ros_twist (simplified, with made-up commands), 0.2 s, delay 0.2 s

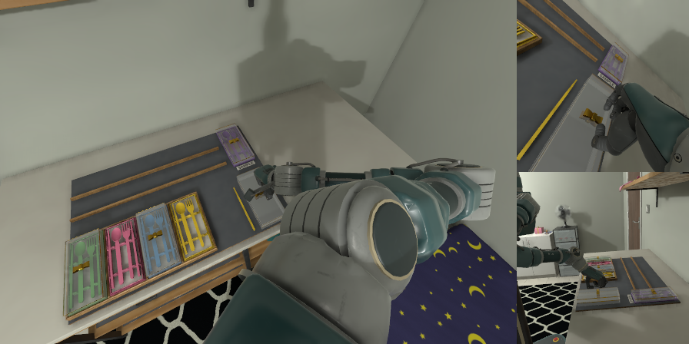R 285 -378 77, 0 1 -100, 87 -50 0, 15, tips 17 26 106, 17 69 107, 6 43 74, -10 40 66, -22 39 60. Base. Head -56 55. Camera 90 -65 715, 32 -47 -82, -83 -56 0

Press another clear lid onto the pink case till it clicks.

twist: {linear: {x: 0.025, y: 0.001, z: -0.040}, angular: {x: 0.00, y: 0.00, z: 0.00}}
gripper: {position: 0.015}
thumb: {thumb_x: 0.000, thumb_y: 0.000, thumb_z: 0.000}
index: {index_x: 0.000, index_y: 0.000, index_z: 0.000}
middle: {middle_x: 0.000, middle_y: 0.000, middle_z: 0.000}
ring: {ring_x: 0.000, ring_y: 0.000, ring_z: 0.000}
little: {little_x: 0.000, little_y: 0.000, little_z: 0.000}
cmd_vel: {linear: {x: 0.000, y: 0.000}, angular: {z: 0.00}}
head: {pan: 0.00, tilt: 0.00}
